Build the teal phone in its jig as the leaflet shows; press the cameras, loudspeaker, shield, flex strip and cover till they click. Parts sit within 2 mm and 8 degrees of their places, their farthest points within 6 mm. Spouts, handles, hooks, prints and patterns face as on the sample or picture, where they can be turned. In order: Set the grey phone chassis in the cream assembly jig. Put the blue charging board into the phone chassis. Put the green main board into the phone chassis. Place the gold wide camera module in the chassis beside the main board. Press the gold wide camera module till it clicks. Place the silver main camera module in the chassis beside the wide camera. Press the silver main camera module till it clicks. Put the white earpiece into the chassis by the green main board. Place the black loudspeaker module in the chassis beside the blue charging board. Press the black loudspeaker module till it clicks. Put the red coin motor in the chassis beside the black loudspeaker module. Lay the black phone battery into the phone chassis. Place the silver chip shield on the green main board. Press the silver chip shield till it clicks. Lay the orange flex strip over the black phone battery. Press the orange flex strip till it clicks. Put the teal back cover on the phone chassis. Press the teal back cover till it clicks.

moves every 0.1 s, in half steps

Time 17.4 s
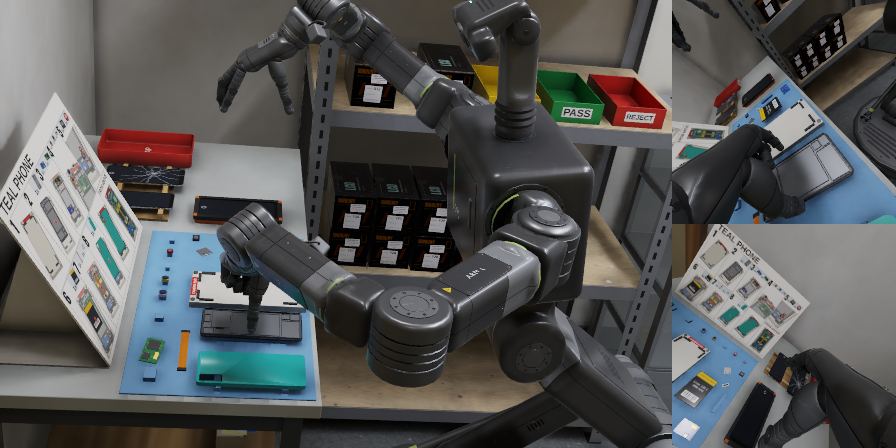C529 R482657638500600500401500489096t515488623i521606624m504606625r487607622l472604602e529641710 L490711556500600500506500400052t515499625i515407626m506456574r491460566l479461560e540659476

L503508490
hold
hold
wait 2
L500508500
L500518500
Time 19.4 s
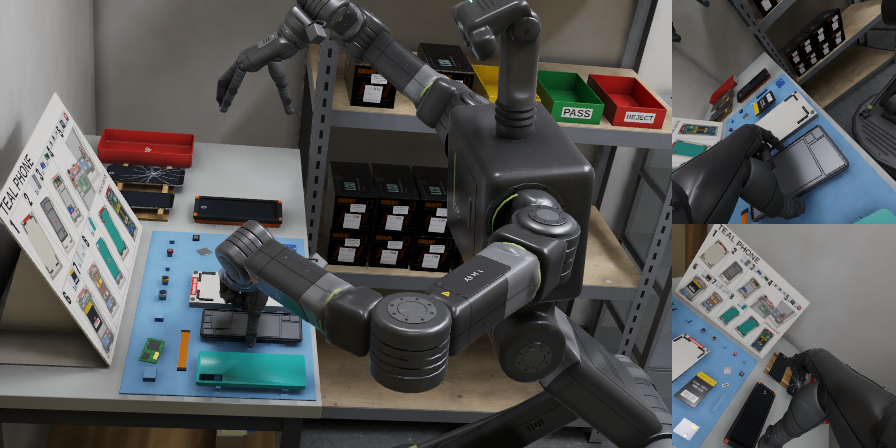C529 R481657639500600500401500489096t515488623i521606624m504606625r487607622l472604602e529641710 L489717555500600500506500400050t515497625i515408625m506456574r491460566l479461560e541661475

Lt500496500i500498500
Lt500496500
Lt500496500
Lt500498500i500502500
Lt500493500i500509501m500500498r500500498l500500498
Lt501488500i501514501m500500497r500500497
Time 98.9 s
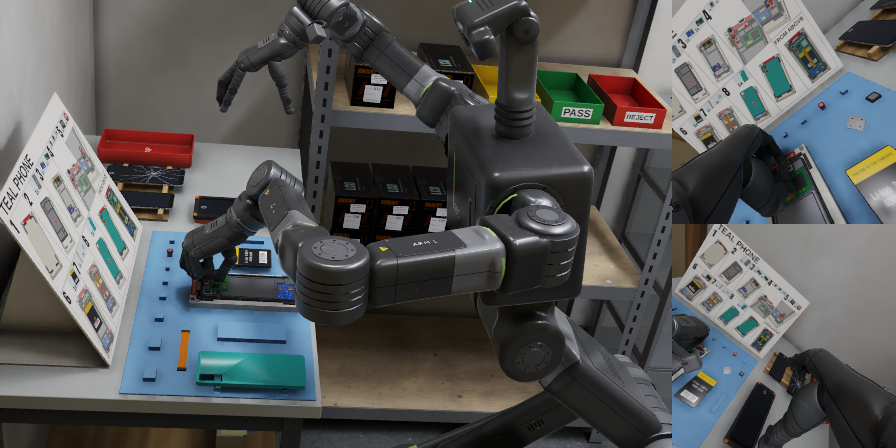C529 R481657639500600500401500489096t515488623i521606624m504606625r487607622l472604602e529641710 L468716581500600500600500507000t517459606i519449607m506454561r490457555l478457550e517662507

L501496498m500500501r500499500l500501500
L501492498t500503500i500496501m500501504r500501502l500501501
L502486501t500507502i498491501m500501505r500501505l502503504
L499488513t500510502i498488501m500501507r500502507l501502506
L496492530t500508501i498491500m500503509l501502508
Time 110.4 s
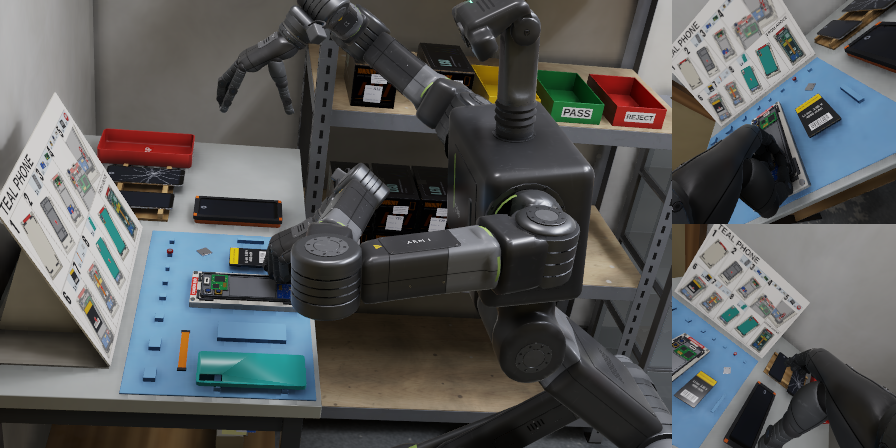C529 R481657639500600500401500489096t515488623i521606624m504606625r487607622l472604602e529641710 L503717588500600501599500515000t518459605i521450606m507456570r490460562l479461556e515665513

L493480500498504499500t500509503i497489502m499500504l500500503
L480478506500510500500t500510503i495488502m500500504r500500502l500500502e502478497
L458486515500520500500t500508501r500500502l500500502
L438492521500528500500i499497500r500500502
L424498524500534500500i499499500
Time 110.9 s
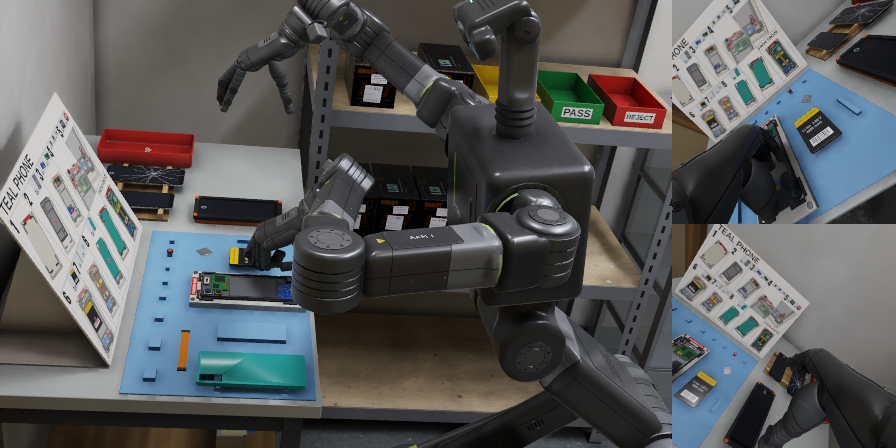C529 R482657639500600500401500489096t515488623i521606624m504606625r487607622l472604602e529641710 L497714590500600500600500504006t518469607i518438608m506456574r490460565l479461559e516661512

L418498527502538501500
L415498528502540501500e500496500
L415498528502540501500e498496508
L417496529501540503500e495500516
L417498529501538503500e493506524
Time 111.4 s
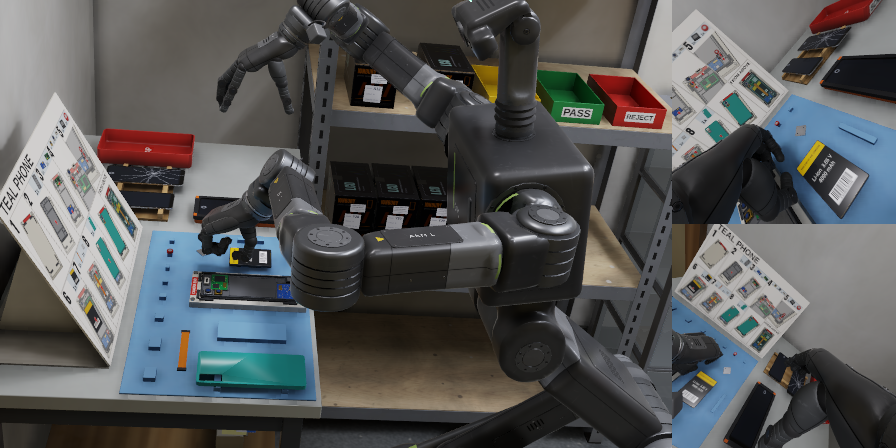C529 R481657639500600500401500489096t515488623i521606624m504606625r487607622l472604602e529641710 L473714598501600499595499468007t518469606i518437608m506456574r490460566l479461559e515661513

L415498528502538501500e491508530
L417498529502540501500e489510538
L423498526502538501500e490512543
L434502523502532501500e491516546
L455506517503522502500e493516538
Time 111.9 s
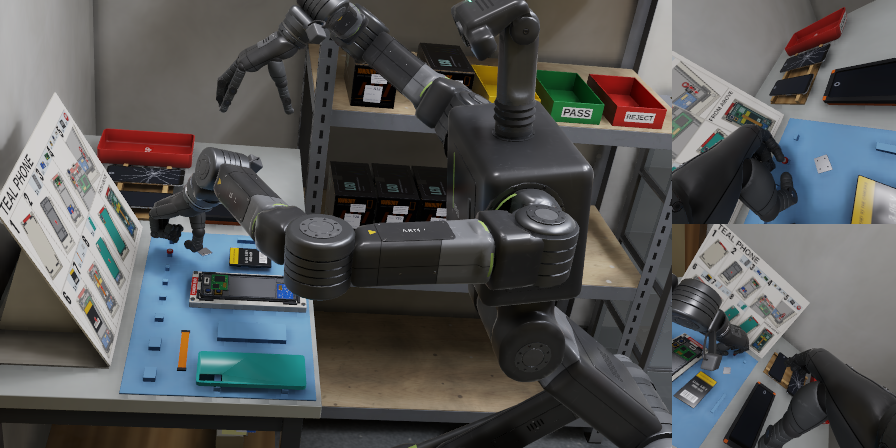C529 R481657639500600500401500489096t515488623i521606624m504606625r487607622l472604602e529641710 L452714605500600499579499439007t518469606i518437608m506456574r490460566l479461559e513663523

L475514510502512501500
L489510503
hold
hold
hold
hold
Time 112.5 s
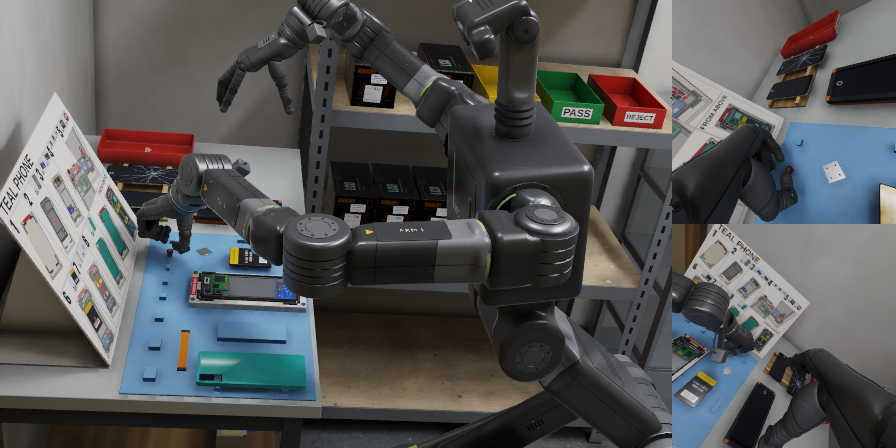C529 R481657639500600500401500489096t515488623i521606624m504606625r487607622l472604602e529641710 L448717607500600500576500435007t518469606i518437608m506456574r490460566l479461559e512665526

L503504499
L503510499
L503512499
L503508499
hold
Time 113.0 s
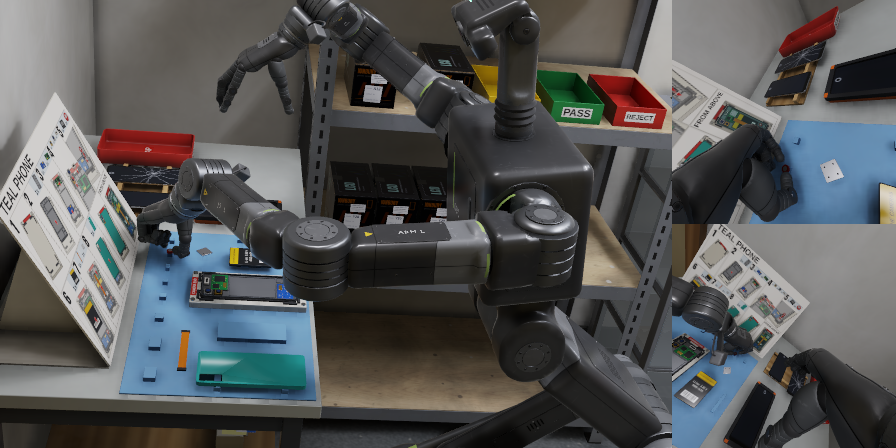C529 R481657639500600500401500489096t515488623i521606624m504606625r487607622l472604602e529641710 L448719607500600500576500435007t518469606i518437608m506456574r490460566l479461559e512666527

hold
hold
hold
L501498498
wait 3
Lt500495500i501505500
hold
Li501505500
Li500505500
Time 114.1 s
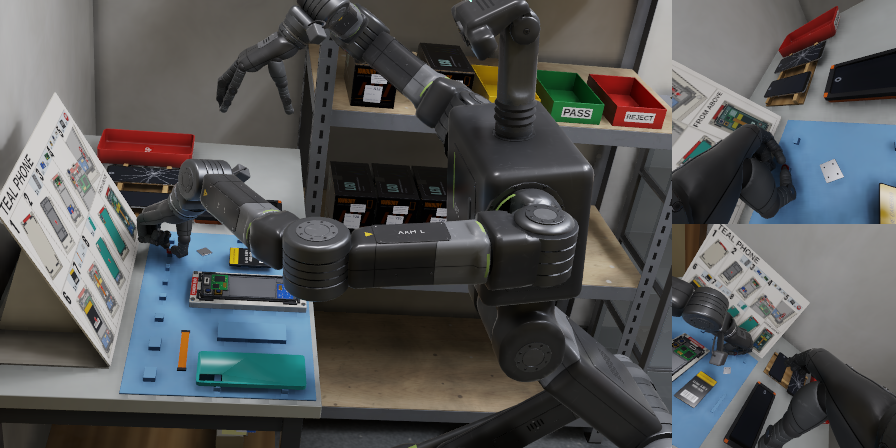C529 R481657639500600500401500489096t515488623i521606624m504606625r487607622l472604602e529641710 L448719607500600500576500435001t518465606i519442608m506456574r490460566l479461559e512666527

Lt499499500i500505500
Lt500501499i500501499
Lt500499498i500501498m500500497r500500497l500500498
Lt501497498i501503498
L503494499m500500497r500500497l501500497
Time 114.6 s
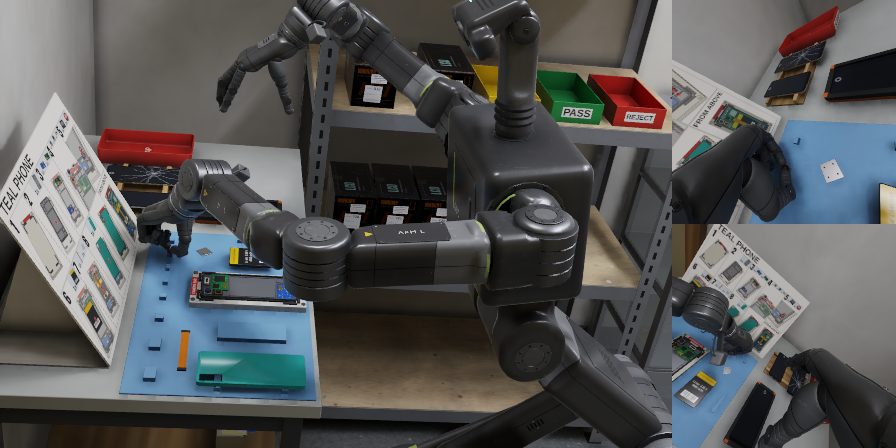C529 R481657639500600500401500489096t515488623i521606624m504606625r487607622l472604602e529641710 L448719607500600500576500435001t518466606i519443607m507456572r490460564l479461558e512666527

L503488499t500497499m500500497r500500497
L504480498502502501500m500500497l500499498
L509472496m500500497r500499498l500499498
L525472490500508500500
L545478483500520500500
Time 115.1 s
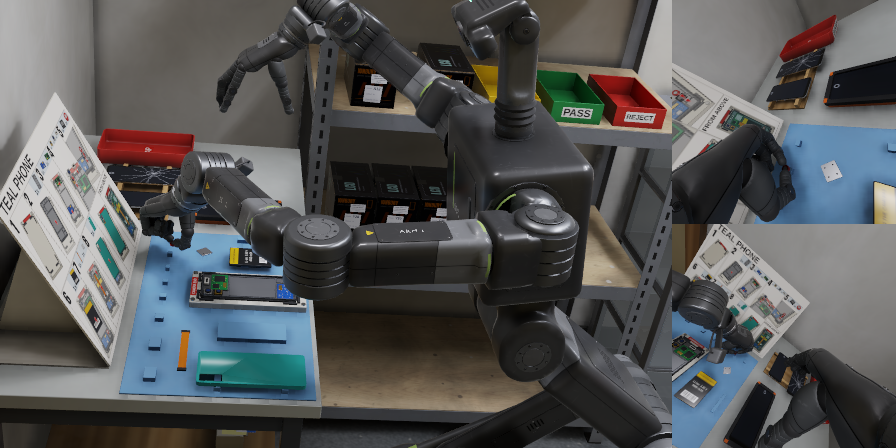C529 R481657639500600500401500489096t515488623i521606624m504606625r487607622l472604602e529641710 L449715607500600501575501434001t518466606i519444608m507456568r490459561l479460555e512664524

L564488476500530500500
L576494471500534500500e516500439
L583498468500536500500e518500436
L584498469500538500500
L584500469498538499500
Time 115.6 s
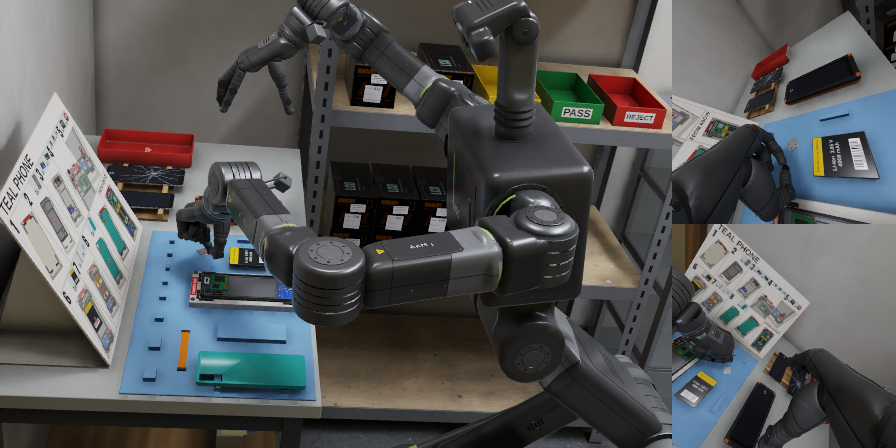C529 R482657639500600500401500489096t515488623i521606624m504606625r487607622l472604602e529641710 L469714599499600500552501414001t518466606i519444608m507456567r491459560l479460554e517665508

L584498469498536499500
L586498470501536498500
L586498470501538498500
L580500472499536497500e524504461
L575500473499534497500
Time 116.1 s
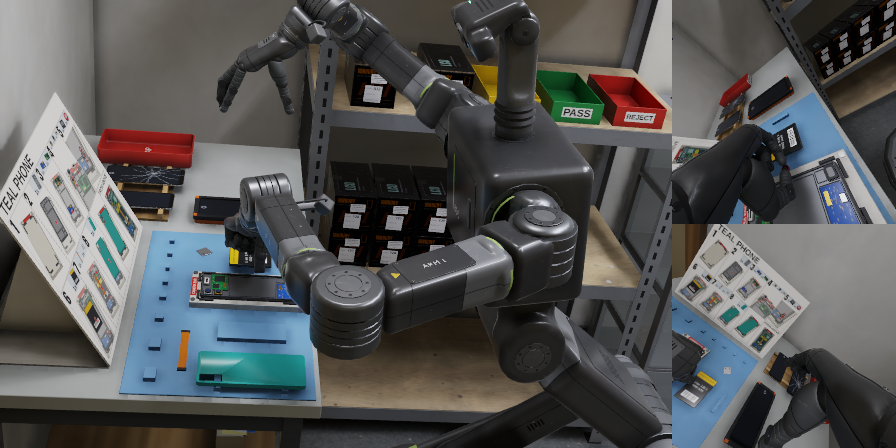C529 R481657639500600500401500489096t515488623i521606624m504606625r487607622l472604602e529641710 L490714592499600500521500402001t518466606i519444608m507456567r491459560l479460554e523667496

L560502478500526500500
L540508484500516500500
L521508492501508498500
L509504496499504497500
hold
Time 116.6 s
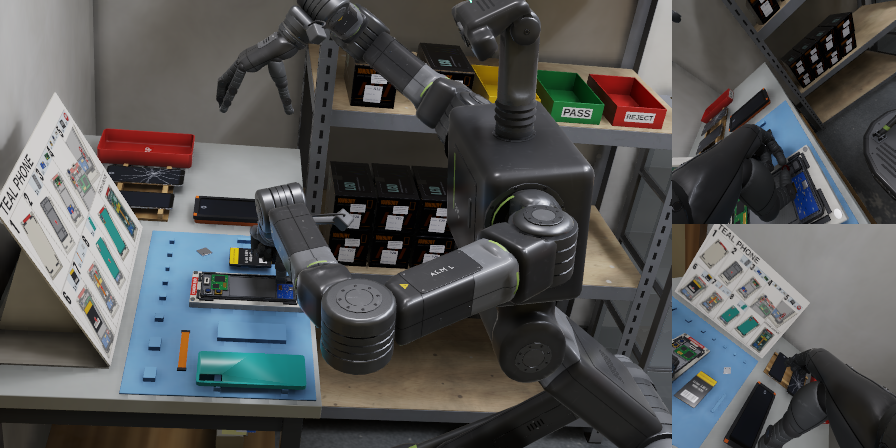C529 R481657639500600500401500489096t515488623i521606624m504606625r487607622l472604602e529641710 L499715589500600500508500400001t518466606i519444608m507456567r491459560l479460554e526669492

hold
hold
hold
L501504498
L501508498
L501508498
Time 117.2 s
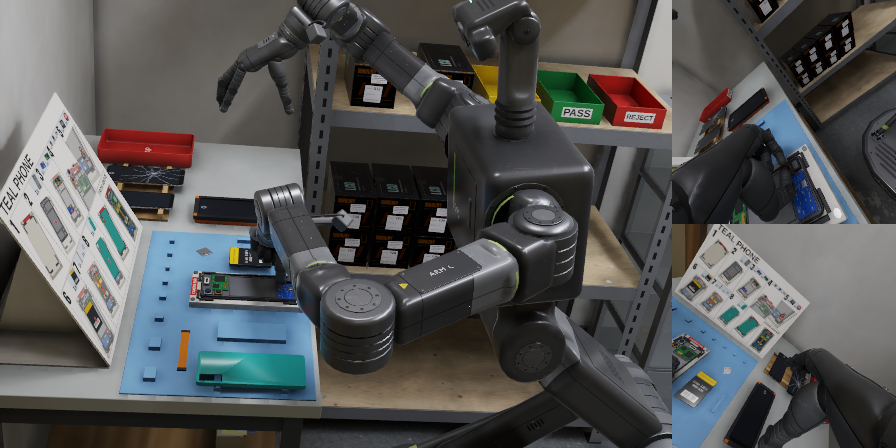C529 R481657639500600500401500489096t515488623i521606624m504606625r487607622l472604602e529641710 L499716589500600500507500400001t518466606i519444608m507456567r491459560l479460554e526669492

L501506498
L503502499502500501500
hold
hold
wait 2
Lt501498499i500502499
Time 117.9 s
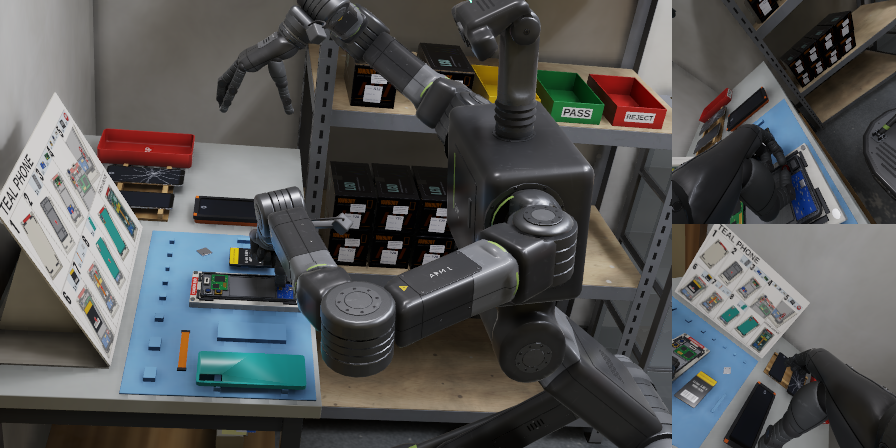C529 R481657639500600500401500489096t515488623i521606624m504606625r487607622l472604602e529641710 L499717589500600501507501400001t518466606i519444608m507456567r491459560l479460554e526670492

Lt500501500i500501500
Li500499500
Lt500502500i500498500
Lt500502500i500496500m500500501r500500501l500500501
Lt499500500m500500504r500500502l500500502
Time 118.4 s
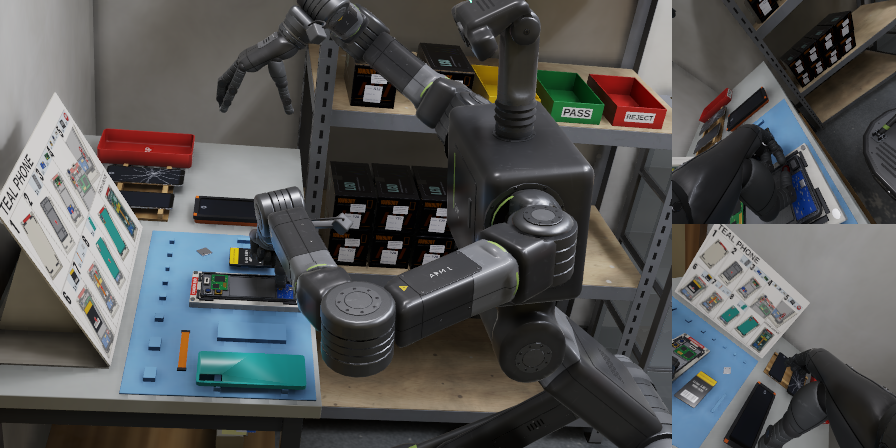C529 R481657639500600500401500489096t515488623i521606624m504606625r487607622l472604602e529641710 L499717589500600501508501400004t518468606i519442608m507456567r491459560l479460555e526670492

L501496498t500499500i499498500m500500505r500501503
L501490498i499499500m500500505r500501503l500500502
L500480500
L499468506r499500502l500500502
L493466512
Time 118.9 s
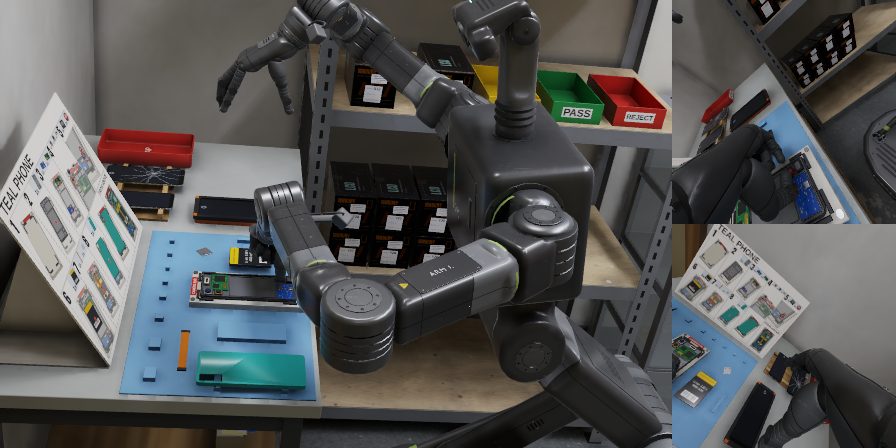C529 R481657639500600500401500489096t515488623i521606624m504606625r487607622l472604602e529641710 L499714589500600501507501400004t518467606i518439608m507457573r490460564l479460558e526668492

L486472519r500500502
L488482521l500501501
hold
hold
L502498497
